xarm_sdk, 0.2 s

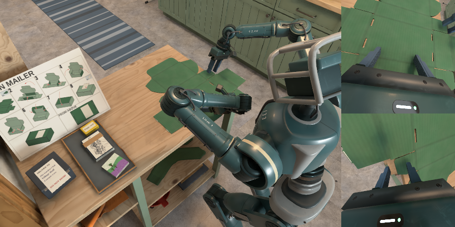R 542 -168 864, 2 41 -91, 2 91 41, 44. L 387 13 868, 75 -2 -66, -3 -100 0, 90. Base. Camera -89 662 1761, 48 -41 -77, -67 -75 -2
right.set_servo_cartesian([541.8, -167.9, 863.6, 155.9, 0.6, 178.6])
right.set_gripper_position(342)
left.set_servo_cartesian([387.0, 13.1, 868.0, 179.7, -48.9, -1.4])
left.set_gripper_position(695)
base.move(0.0, 0.0, 0.0)

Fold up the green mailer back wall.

right.set_servo_cartesian([543.2, -167.8, 863.0, 155.9, 0.4, 178.6])
left.set_servo_cartesian([386.9, 14.7, 857.6, 179.2, -47.1, -1.0])
base.move(0.0, -0.1, 0.0)
